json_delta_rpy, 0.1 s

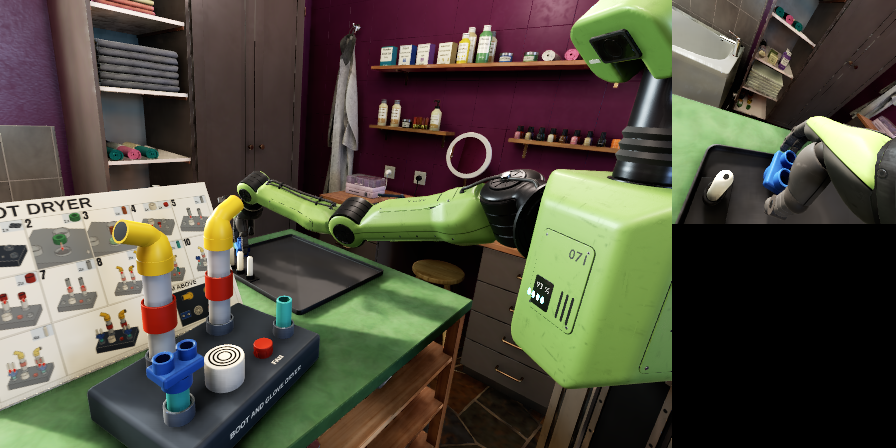R 541 -691 35, 0 0 -100, 23 -97 0, 68, tips 15 5 124, 24 88 125, 6 88 125, -10 40 66. Base. Camera 477 343 431, -19 -94 -30, -98 18 7

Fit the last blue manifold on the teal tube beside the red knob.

{"arm": {"position": {"x": -0.2, "y": 0.7, "z": 0.6}, "grip": 0.63, "thumb": {"thumb_x": 0.0, "thumb_y": 7.1, "thumb_z": 0.0}, "index": {"index_x": 0.0, "index_y": -5.9, "index_z": 0.0}, "middle": {"middle_x": 0.1, "middle_y": -5.3, "middle_z": 0.0}}}
